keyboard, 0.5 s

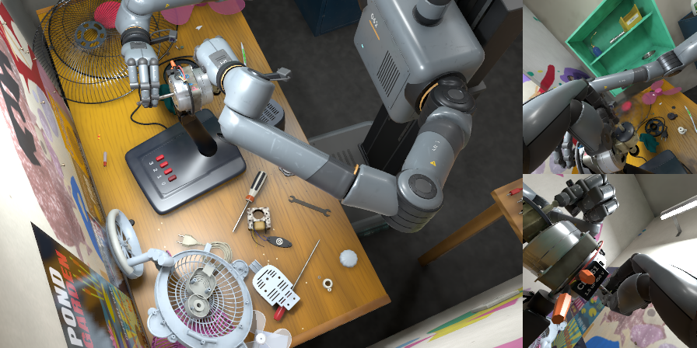R -201 974 565, 8 46 -89, 23 -87 -43, 0, tips 17 40 123, 24 54 124, 6 57 124, -14 43 56. L -62 933 627, -18 94 30, 49 35 -80, 0, tips 24 -44 81, 23 -47 124, 6 -44 75, -13 -40 67. Base. Camera 1384, 3 93 38, 100 -4 0

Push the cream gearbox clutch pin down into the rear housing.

R> d10 r8 w5 k3 j6 L> d12 f10 w6
